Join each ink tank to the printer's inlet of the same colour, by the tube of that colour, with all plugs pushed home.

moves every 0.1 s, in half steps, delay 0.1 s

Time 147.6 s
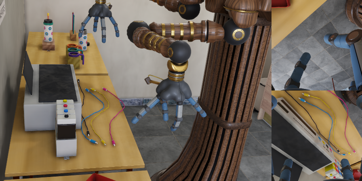C524 R458641749500600500533500406195t500390679i609500679m500609679r391500679e505583842 L547665551500600500467500595047t500535679i646500657m500468682r354500657e514605648

Lm500510498 B490500500
Lm500508498 B475500500
B461500500
B451500500
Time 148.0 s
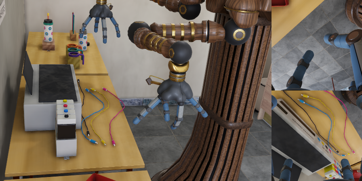C524 R463642751501600500533500406195t500390679i609500679m500609679r391500679e514583845 L553666553501600500467500595036t500535679i646500657m500479680r354500657e523605651

B447500500
B449500499
B457500499
L489506495 B470500500
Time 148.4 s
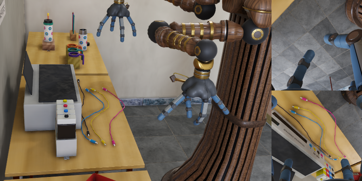C524 R488640760500600500533500405195t500390679i609500679m500609679r391500679e535583852 L577664562500600500467500595035t500535679i646500657m500480679r354500657e544605659

B487500501
hold
hold
R504498497
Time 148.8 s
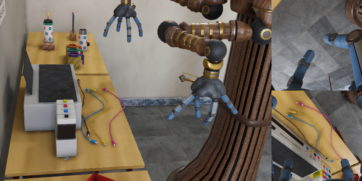C524 R491641760501600500533500406195t500390679i609500679m500609679r391500679e538583853 L580665562500600500467500595035t500535679i646500657m500480679r354500657e547605660

hold
hold
hold
hold
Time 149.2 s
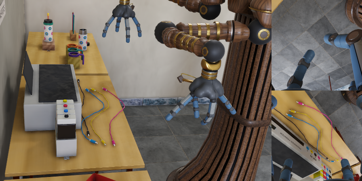C524 R492640761500600500533500406195t500390679i609500679m500609679r391500679e538583853 L581664563500600500467500594035t500535679i646500657m500480679r354500657e547605660

hold
hold
hold
hold
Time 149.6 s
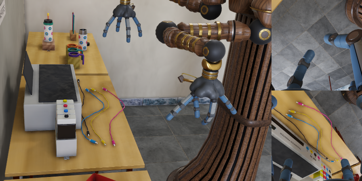C524 R492641760500600500533500406195t500390679i609500679m500609679r391500679e538583853 L581665563500600500467500595035t500535679i646500657m500480679r354500657e547605660

hold
L505498498
L503500495498502499500
L502500492
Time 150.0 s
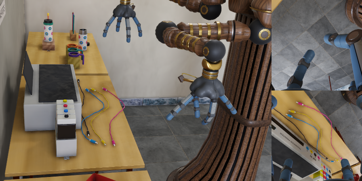C524 R492640761500600500533500406195t500390679i609500679m500609679r391500679e538583853 L581665562501600499468501595035t500535679i646500657m500480679r354500657e547605660

L502500492496502498500e502514501
L504498493496502498500e502522505
L504498493496502498500e502520505
L504498488495502497500e502516505
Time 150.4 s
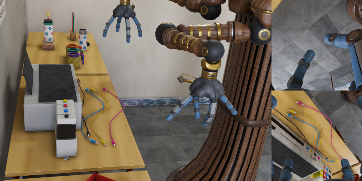C524 R492640760500600500533500406195t500390679i609500679m500609679r391500679e538583853 L581664561502600497469504595035t500535679i646500657m500480679r354500657e547608660

L504498488495504497500e503522504
L502496487495504497500e503524504
L500498487496504496500e503524504
L501498485494506495500e504524500
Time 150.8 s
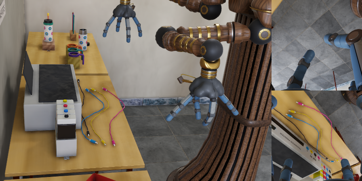C524 R492641760500600500533500406195t500390679i609500679m500609679r391500679e538583853 L581664558505600493472509596035t500535679i646500657m500480679r354500657e548613661

L501498485493506496500e505528503
L501496485493506496500e506532501
L501496485492506494500e507534504
L499498484492508494500e507536508
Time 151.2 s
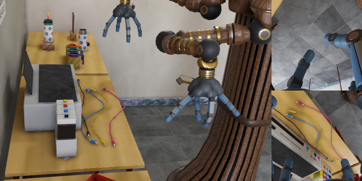C524 R492641760500600500533500406195t500390679i609500679m500609679r391500679e538583853 L580663555508599487477514596035t500535679i646500657m500480679r354500657e549619661

L496496485492508494500e509536504
L497496483490508493500e510536503
L497496483490510493500e511538505
L495496484490510493500e513540502
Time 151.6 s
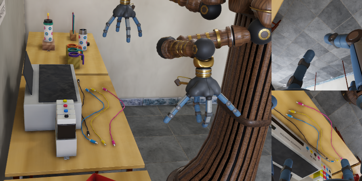C524 R492641760500600500533500406195t500390679i609500679m500609679r391500679e538583853 L579662552513597480484522596035t500535679i646500657m500480679r354500657e551627662

L492498485490510493500e514544503
L490498484491512491500e515544501
L489498486491512491500e516544504
L488498487489512490500e520546505
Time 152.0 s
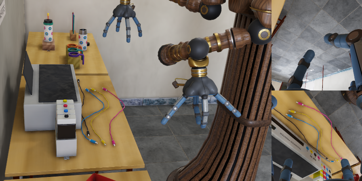C524 R492641760500600500533500406195t500390679i609500679m500609679r391500679e538583853 L577662548517594472494529595035t500535679i646500657m500480679r354500657e554637662

L488498489489514490500e521548506
L486500488489514490500e522548505
L483502489490514488500e523548503
L479504492490516488500e525550504
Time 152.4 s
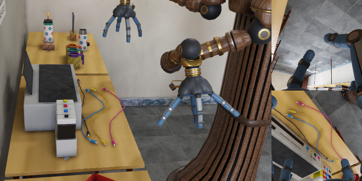C524 R492641761500600500533500406195t500390679i609500679m500609679r391500679e538583853 L573661545522590463507537593035t500535679i646500657m500480679r354500657e559647663

L479506494490518488500e527550505
L479506496490518488500e530550504
L477508497491518487500e533550501
L476512499491518487500e535550502
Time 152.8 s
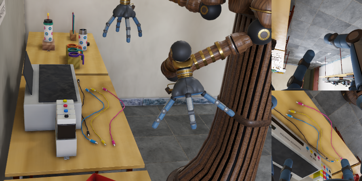C524 R492640761500600500533500406195t500390679i609500679m500609679r391500679e538583853 L567663544525584452525542587035t500535679i646500657m500480679r354500657e566659664

L477516502491518487500e537550503
L473518504492520485500e539550502
L470520507492522485500e542548501
L468522511492522485500e544548502
